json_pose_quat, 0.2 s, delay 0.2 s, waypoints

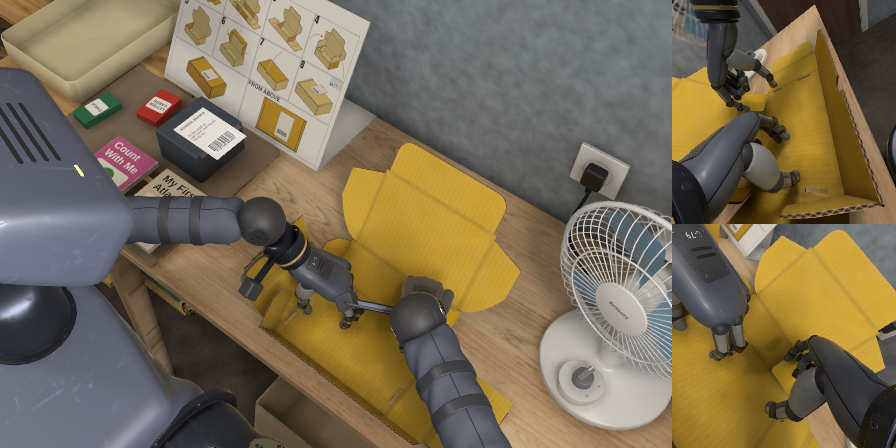R 509 -103 50, 0 0 -100, 91 42 0, 47, tips 15 4 123, 16 89 124, 6 44 75, -10 40 66, -21 39 60. L 452 21 18, 1 0 -100, -39 92 0, 51, tips 15 -14 125, 24 -78 126, 7 -81 126, -10 -40 66, -22 -39 60. Base. Camera -30 -393 1116, 46 38 -80, 64 -77 1
{"right": {"position": [0.509, -0.103, 0.050], "rotation": [0.000, -0.537, -0.844, -0.002], "gripper": 0.047, "thumb": [0.015, 0.004, 0.123], "index": [0.016, 0.089, 0.124], "middle": [0.006, 0.044, 0.075], "ring": [-0.010, 0.040, 0.066], "little": [-0.021, 0.039, 0.060]}, "left": {"position": [0.452, 0.021, 0.018], "rotation": [0.004, -0.199, 0.980, -0.002], "gripper": 0.051, "thumb": [0.015, -0.014, 0.125], "index": [0.024, -0.078, 0.126], "middle": [0.007, -0.081, 0.126], "ring": [-0.010, -0.040, 0.066], "little": [-0.022, -0.039, 0.060]}, "base": [0.000, 0.000, 0.000]}

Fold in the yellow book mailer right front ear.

{"right": {"position": [0.525, -0.105, 0.089], "rotation": [0.000, -0.537, -0.844, -0.001], "index": [0.015, 0.090, 0.124], "middle": [0.006, 0.043, 0.074]}, "left": {"position": [0.451, 0.025, 0.006], "rotation": [0.001, -0.199, 0.980, 0.000], "gripper": 0.049, "thumb": [0.015, -0.015, 0.124], "index": [0.024, -0.079, 0.126], "middle": [0.006, -0.078, 0.125], "ring": [-0.010, -0.040, 0.065], "little": [-0.021, -0.039, 0.059]}}
